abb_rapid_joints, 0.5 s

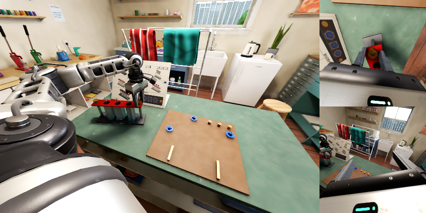R joints 52 57 -2 138 -102 63 2, 394 -161 457, 74 67 -7, 63 -66 40, 110. L joints 71 82 -67 100 -92 95 -63, 387 448 134, 0 0 -100, -99 -16 0, 38. Torso joints 437. Base. Head 41 38. Camera 105 57 464, 60 52 -61, 66 -75 0
T_ROB_R: MoveAbsJ [51.7,56.7,-2.1,137.7,-101.7,63.2,2.4], vmax, fine, tool0;
T_ROB_R: g_MoveTo 110.0;
T_ROB_L: MoveAbsJ [71.0,82.1,-66.8,100.3,-91.9,95.1,-63.0], vmax, fine, tool0;
T_ROB_L: g_MoveTo 38.1;
Set_torso [437.3];
Set_base [0.0,0.0,0.0];
Set_head [41.2,37.6];

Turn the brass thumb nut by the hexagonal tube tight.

T_ROB_L: MoveAbsJ [69.0,82.1,-64.5,100.4,-92.1,95.4,-0.7], vmax, fine, tool0;
Set_head [41.1,37.6];
